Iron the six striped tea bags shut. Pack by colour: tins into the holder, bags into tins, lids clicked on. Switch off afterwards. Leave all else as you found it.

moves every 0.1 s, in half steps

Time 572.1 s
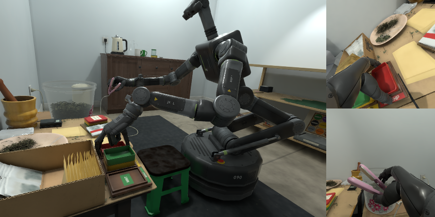C517 R419561545458552426421439502041t515518625i524575625m506573625r490541560l479540555e526547617 L461593400500600500585500553096t515510623i524395624m507394625r490459557l478459551e561550403

Li500500501l501501504
Lr500500503l501501506
Lr500500502
Lr500500502l500501504
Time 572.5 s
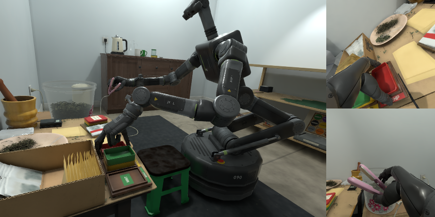C517 R419562545458552426421439502041t515518625i524575625m506573625r490541560l479540555e526547617 L461593400500600500585500553096t515512623i524395625m506395625r490460562l479460557e561550403

L502502501r500500502l500500502
Lr500500502
Lr500500502
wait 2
Lt500501500i500498499m500499500
L504502502
Li500497499
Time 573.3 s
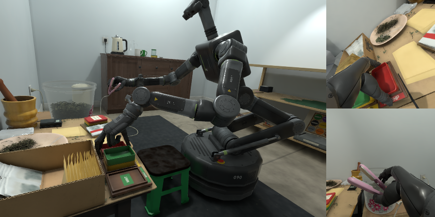C517 R419562545458552426421439502041t515518625i524575625m506573625r490541560l479540555e526547617 L461593400500600500585500553096t515513623i524395625m506394625r490460566l478461560e561550403

hold
hold
L502500501
Li500501500
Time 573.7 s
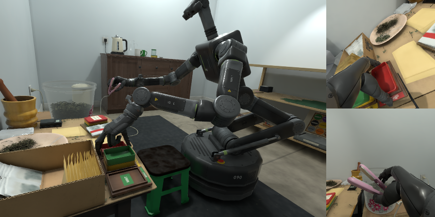C517 R419562545458552426421439502041t515518625i524575625m506573625r490541560l479540555e526547617 L461593401500600500585500553096t515513623i524393624m507394625r490460566l478461560e561550403

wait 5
L500500500
hold
hold
hold
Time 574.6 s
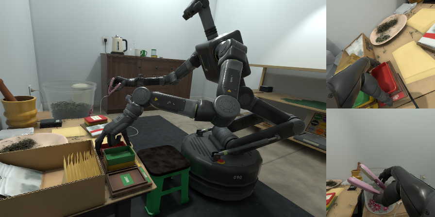C517 R419562545458552426421439502041t515518625i524575625m506573625r490541560l479540555e526547617 L461593401500600500585500553096t515513623i524394624m507394625r490460566l478461560e561550403

L502472501
L502444501
L503432495
Rt499504499m501498499 L509442489
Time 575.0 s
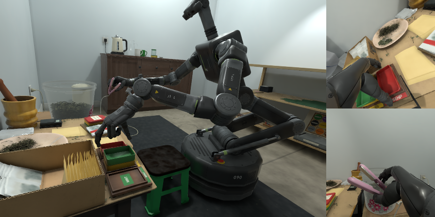C517 R419561545458552426421439502041t515518625i524575625m506573625r490541560l479540555e526547617 L462584400500600500585500553096t515513623i524394624m507394625r490460566l478461560e560547401

L521456470500502500500
L534472450500504500500
L544484437500504500500
L547488435500504500500
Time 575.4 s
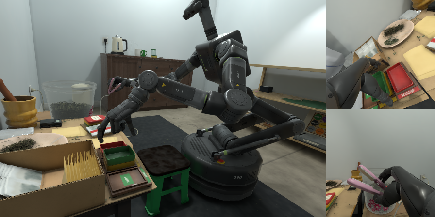C517 R419562545458552426421439502041t514518624i524575625m507572625r490541560l479540555e526547617 L468577391500600500586500551096t515513623i524394624m507394625r490460566l478461560e567542395

Rt501505500m500499500 L537490450
L523494467500502500500
L511500483
L506500494
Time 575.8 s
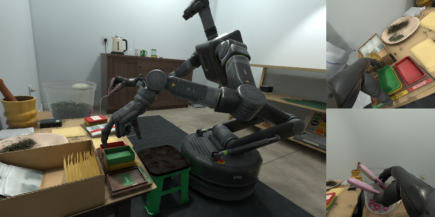C517 R419562545458552426421439502040t515518625i524575625m507573625r490541560l479540555e526547617 L474575383500600500587500550096t515513623i524394624m507394625r490460566l478461560e573537391

hold
hold
hold
L492522493
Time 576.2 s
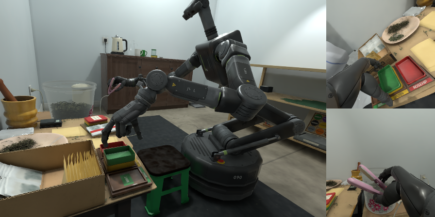C517 R419561545458552426421439502040t515519625i524575625m507573625r490541560l479540555e526547617 L474575383500600500587500550096t515513623i524394624m507394625r490460566l478461560e574537391

L483542489
L487546491
L492536493
L499530497
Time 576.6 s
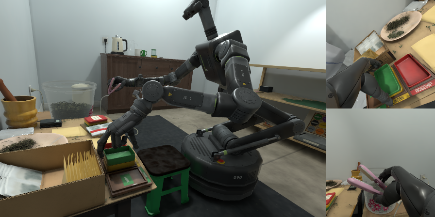C517 R419561545458552426421439502040t515519625i524575625m507573625r490541560l479540555e526547617 L471584381500600500587500550096t515513623i524394624m507394625r490460566l478461560e571541393

Rt502504500 L500528500
L502518501502500501500
L502506501
hold
Lt500495501i500508501m500503500
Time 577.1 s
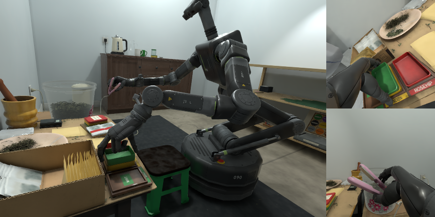C517 R419561545458552426421439502041t516518625i524575625m507573625r490541560l479540555e526547617 L471587381500600501587500550096t515513623i524394624m507394625r490460566l478461560e572542394

Lt500490501i500510501m500509500
Lt500493501i500509501m500511500
Lt500498501i500502501m500505500
Lt500494503i500505501m500501500
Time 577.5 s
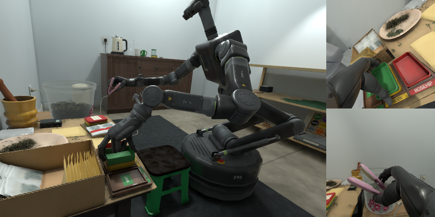C517 R419562545458552426421439502041t516518625i524575625m507573625r490541560l479540555e526547617 L471587381500600501587500550095t515511622i524400625m506400625r490460566l478461560e572542394

Lt500485505i499510502m500505501r500500498l501500498
Lt500476505i499514502m500510501r500500497
Lt500475504i499514502m500511501l501500497
Lr500500497
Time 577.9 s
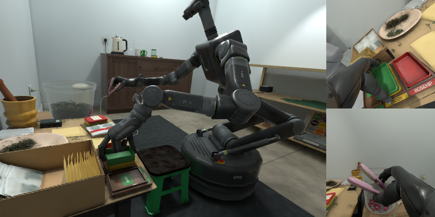C517 R419562545458552426421439502041t516518625i524575625m507573625r490541560l479540555e526547617 L471587381500600501587500550091t515507624i524401625m507401626r490460563l479460558e572542394

Li499515501r500500497l501500498
Rt499505499m499498500 Lt501479503m500511500l500500498
Lr500500497l500500498
hold
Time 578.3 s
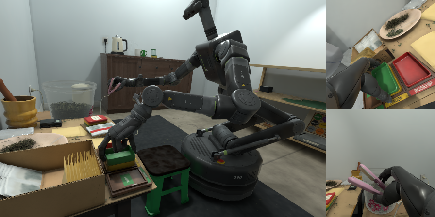C517 R419562545458552426421439502040t515519625i524575625m506573625r490541560l479540555e526547617 L471587381500600501587500550090t514507625i524402625m507401626r490460560l479460555e572542394

Li499514502r500499497l500499498
hold
hold
L502480496m499511500r500499498l500499498
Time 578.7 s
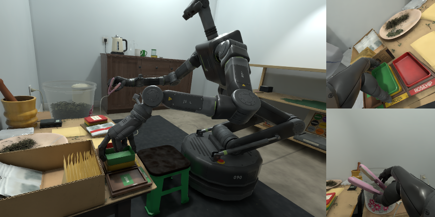C517 R419562545458552426421439502040t515519625i524575625m506573626r490541560l479540555e526547617 L471587381500600501587500550090t514507625i524402625m507401625r490459558l478459553e572542394

L507464488499500502500
L522468460501500507500
L538490434506500510500r500498499e549464472
L543502421507500513500
